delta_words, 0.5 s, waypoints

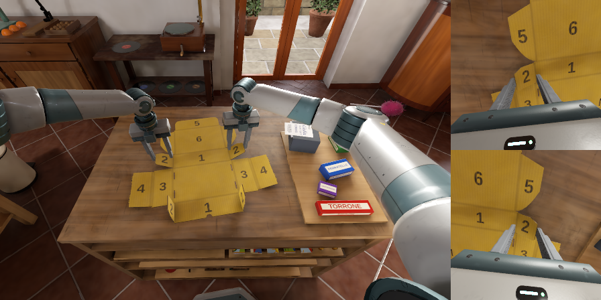R 50 631 575, -5 100 0, 98 5 17, 58. L -253 631 520, 5 100 1, 98 -5 18, 58. Base. Head -9 49. Camera 686, 0 75 66, 100 0 0

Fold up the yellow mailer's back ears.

R right 24 down 29 away 4 tipnear 1 tipleft 5 close 2 L left 24 down 29 near 5 tipaway 1 tipright 5 close 3 B499501500 E500500
